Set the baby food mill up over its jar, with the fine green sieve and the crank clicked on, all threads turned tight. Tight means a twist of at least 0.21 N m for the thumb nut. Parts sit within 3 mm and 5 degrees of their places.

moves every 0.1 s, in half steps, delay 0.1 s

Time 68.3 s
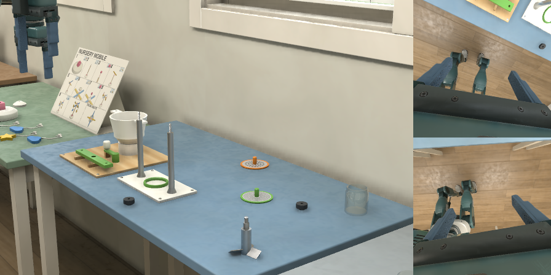C517 R405567628500600499573500431110e395532556 L383593702500600501572501431110e318544738

hold
B501499500
B502496500
B504493501
B506489501
B509485501
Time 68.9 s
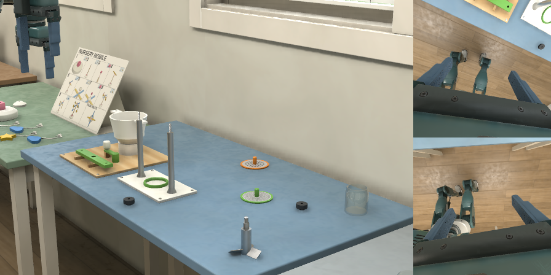C517 R406567627500600499573500431110e397532556 L385593701500600500573501431110e320544738

B511482502
B513479502
B514475502
B516472502
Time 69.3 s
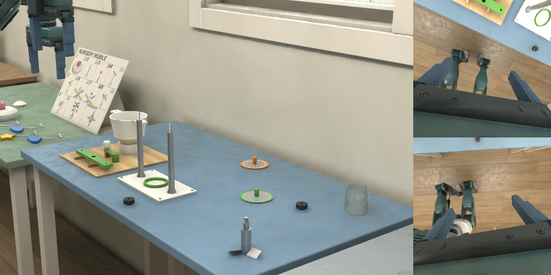C517 R415567626500600499573500432110e406532554 L393593700500600500573501432110e328544736

B518470503
B519468503
B520466503
B521465503
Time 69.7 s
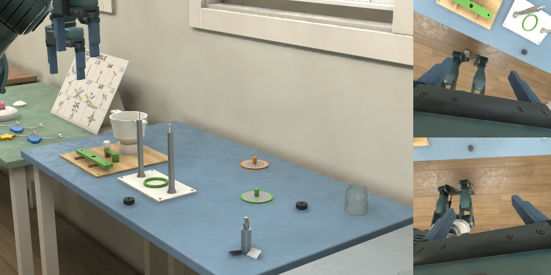C517 R430567624500600499574500432110e421532552 L407593697500600500573501432110e342544733

B522464504
B522462504
B522461504
B523461503
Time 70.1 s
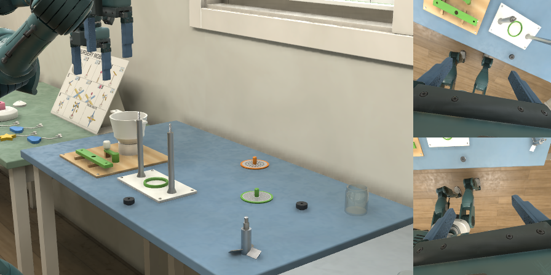C517 R448567621500600499574500433110e440532549 L424593695500600500574501433110e358544729

B523461503
B523462504
B522463504
B522464503
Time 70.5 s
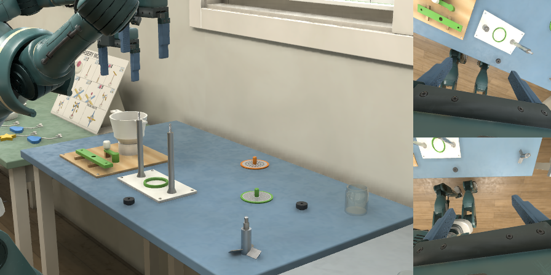C517 R467567618500600499575500434110e460532546 L443593691499600500575501434110e377544726

B521465503
B519466503
B518469503
B517471503
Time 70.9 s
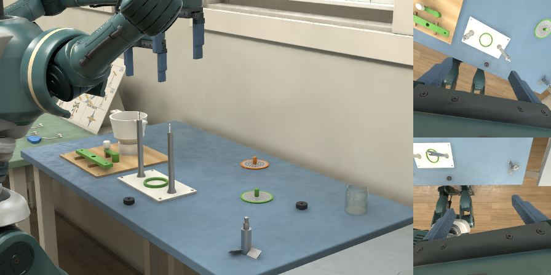C517 R485567616500600499576500435110e478532543 L459594689499600500575501434110e393544722

B516474502
B513477502
B511480502
B510483502
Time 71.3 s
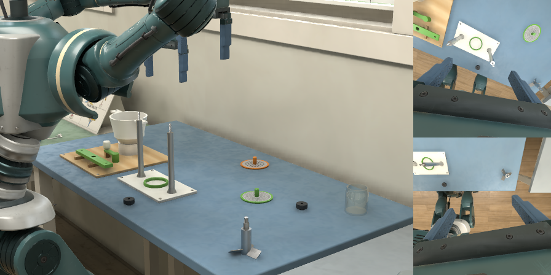C517 R498567614500600499576500435110e492532542 L472594687499600500576501435110e405544720

B508487501
B506491501
B503494500
hold
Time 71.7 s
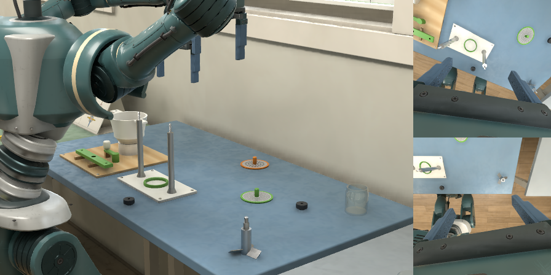C517 R505567613500600499576500435110e499532541 L479594686499600500576501435110e412544719

hold
hold
hold
hold
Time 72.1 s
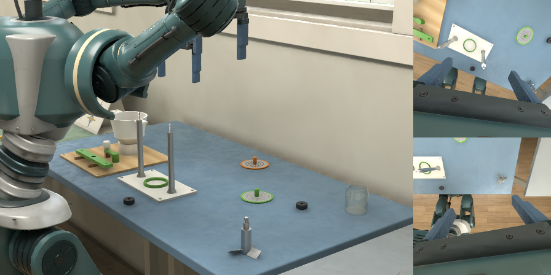C517 R505567613500600499576500435110e500532541 L479593686500600500576501435110e413544719

hold
R502502500
R508506499500506500500
R521516495502514502500
R535530491504524501500
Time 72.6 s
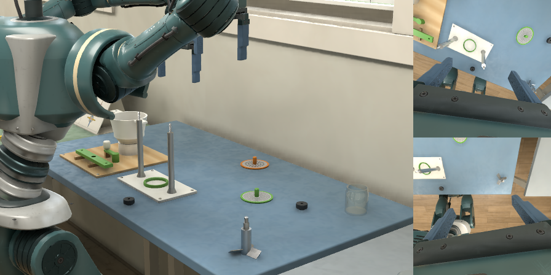C517 R506567613500600499575500434110e500532541 L479593686500600500576501435110e413544719

R547546489504532501500e526558486
R553560490505540503500e535576489
R556576494503544504500e538588495
R555590502501546504500e537590503
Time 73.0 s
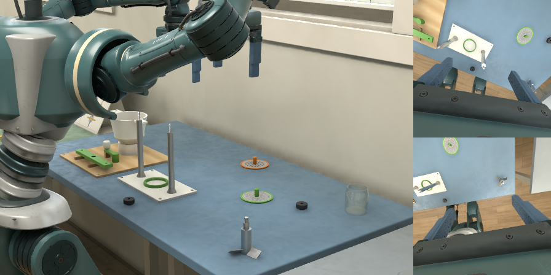C517 R515577611498600503558504419110e505544538 L479593686500600500576501435110e413544719

R546598512499544504500e538596515
R536602523497542505500e540600525
R525604535496538503500e540600537
R514600544494534499500e535590545
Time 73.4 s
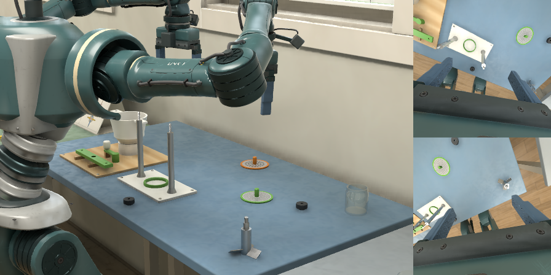C517 R525597613496600504529505404110e514565541 L479593686500600500576501435110e413544719

R503588550495528497500
R496572553497522494500
R491560548495516497500e517558548
R492546540497512496500e512540541
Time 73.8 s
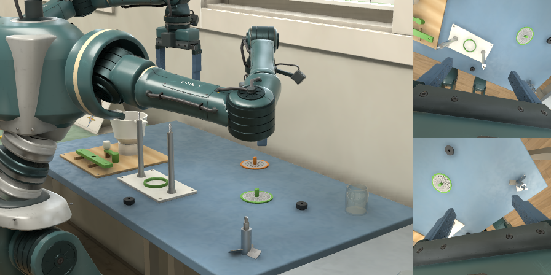C517 R526616624497600501507501400110e520583551 L479593686500600500576501435110e413544719

R492530529499508496500e508524527
R494516517499504496500e504514516
hold
hold
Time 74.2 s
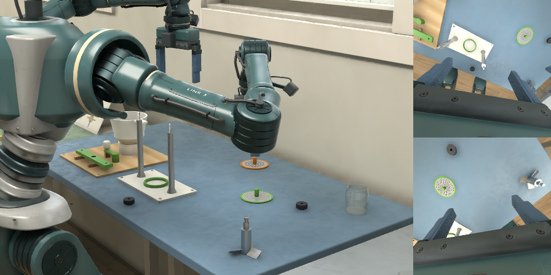C517 R524623630500600500501500400110e522589558 L479593686499600500576501435110e413544719

hold
R500500500
R504502501500500500470 L499502504500500500460
R521508503500502500500e502494500 L493510519500496502460
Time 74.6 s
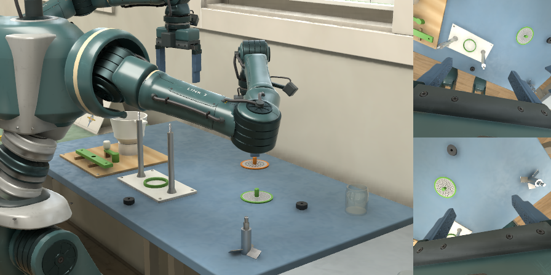C517 R524624630500600500501500400110e522589558 L479593686500600500576501435110e413543719

R541516506500504502500e504490501 L483522539502492502460
R566528513500504502500 L473536565503486504460
R587536516500506500500 L466548584503482504460
R602542518500508500500 L461554595503480504460
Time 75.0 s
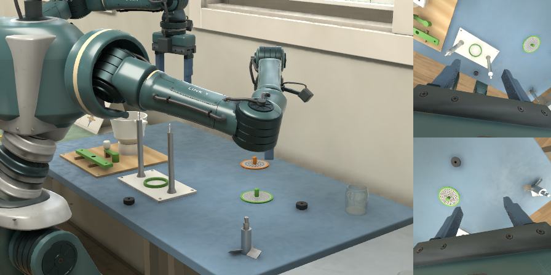C517 R535628632499600500498500400080e522589560 L475599696497600502581503441077e408546723

R608544519500508500500 L458556599505480505460
R608544521502508498500 L456556601505480505500
R608544521502508498500 L456558601503480506500
R610544518500510498500 L456558601503478506500e457524524
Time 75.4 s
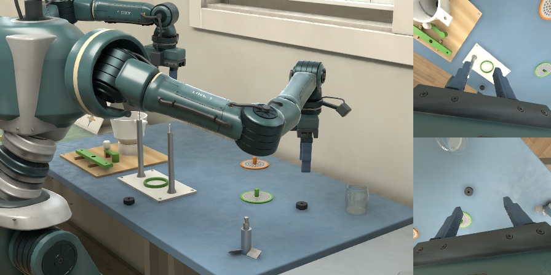C517 R558638636499600500492500400080e524594569 L465612717494600504589507454041e397552732

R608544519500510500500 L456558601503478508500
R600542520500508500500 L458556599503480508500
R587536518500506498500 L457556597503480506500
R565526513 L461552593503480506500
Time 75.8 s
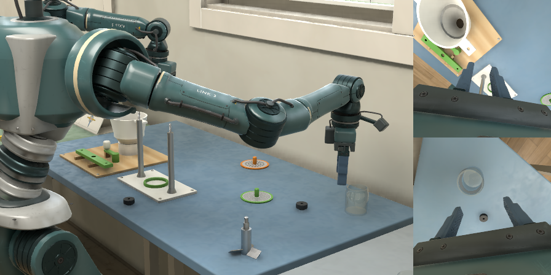C517 R580647640498600500485500401080e527595587 L456624739488599504594513469032e389558736

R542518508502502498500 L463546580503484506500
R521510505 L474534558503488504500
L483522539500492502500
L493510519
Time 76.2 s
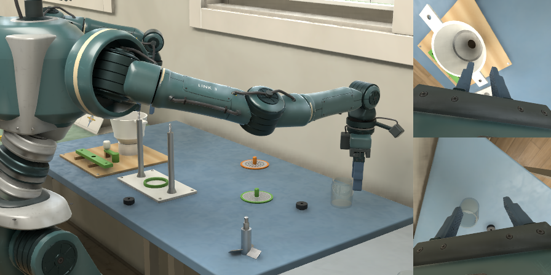C517 R588650642499600500484500401080e527593599 L449633754484599503597516480032e385564738

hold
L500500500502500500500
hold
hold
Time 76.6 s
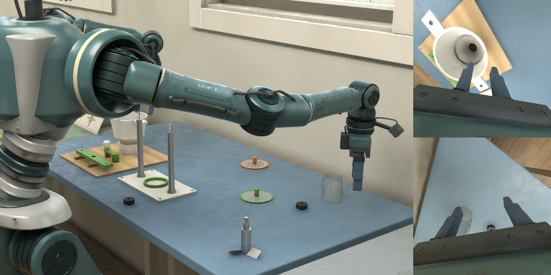C517 R588650642500600500484500401080e527593599 L448634756484599503597516481032e385565738

R492494515 L502516500
R483488533 L502532502
R472482555 L500542502
R465484568 L500538502
